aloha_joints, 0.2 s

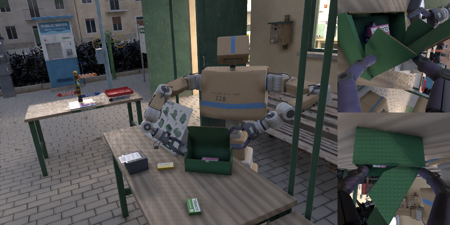R joints 94 22 -130 41 -45 81 -66, 469 -208 140, -28 73 -63, -94 -33 5, 87, tips 0 -52 146, 0 52 147. L joints 94 43 -107 104 -18 18 -110, 432 55 198, 10 -85 -52, -3 -52 85, 63, tips 0 40 146, 0 -39 147. Torso joints 444. Base. Camera 1660 247 800, -87 -38 -33, -37 92 -8
[1.637, 0.755, -1.862, 1.819, -0.322, 0.311, -1.921, 0.50, 0.000, 0.040, 0.146, 0.000, -0.039, 0.147, 1.649, 0.386, -2.271, 0.708, -0.785, 1.412, -1.154, 0.69, 0.000, -0.052, 0.146, 0.000, 0.052, 0.147, 0.444, 0.000, 0.000, 0.000]

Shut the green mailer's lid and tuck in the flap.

[1.637, 0.754, -1.862, 1.817, -0.322, 0.313, -1.921, 0.49, 0.000, 0.039, 0.146, 0.000, -0.040, 0.147, 1.652, 0.390, -2.263, 0.720, -0.791, 1.400, -1.158, 0.70, 0.000, -0.053, 0.146, 0.000, 0.052, 0.147, 0.444, 0.000, 0.000, 0.000]
